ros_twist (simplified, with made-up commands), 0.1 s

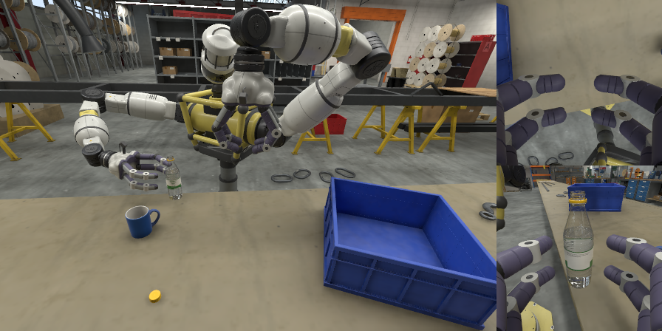R 515 0 115, -34 92 -17, 94 35 0, 88, tips 29 -56 235, 29 58 235, -29 58 235, -29 -58 235. L 498 456 349, 0 0 -100, 41 -91 0, 41, tips 29 33 211, 29 -33 211, -29 -33 211, -29 33 211. Camera 1066 813 631, -76 -47 -45, -54 84 3

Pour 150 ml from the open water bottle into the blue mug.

right_twist: {linear: {x: -0.055, y: 0.139, z: -0.071}, angular: {x: 0.00, y: 0.00, z: 0.00}}
right_gripper: {position: 0.076}
right_thumb: {thumb_x: 0.000, thumb_y: 0.071, thumb_z: -0.012}
right_index: {index_x: 0.000, index_y: -0.088, index_z: -0.008}
right_middle: {middle_x: 0.000, middle_y: -0.088, middle_z: -0.008}
right_ring: {ring_x: 0.000, ring_y: 0.089, ring_z: -0.008}
left_twist: {linear: {x: 0.000, y: 0.001, z: 0.000}, angular: {x: 0.00, y: 0.00, z: 0.00}}
left_gripper: {position: 0.041}
left_thumb: {thumb_x: 0.000, thumb_y: 0.000, thumb_z: 0.000}
left_index: {index_x: 0.000, index_y: 0.000, index_z: 0.000}
left_middle: {middle_x: 0.000, middle_y: 0.000, middle_z: 0.000}
left_ring: {ring_x: 0.000, ring_y: 0.000, ring_z: 0.000}
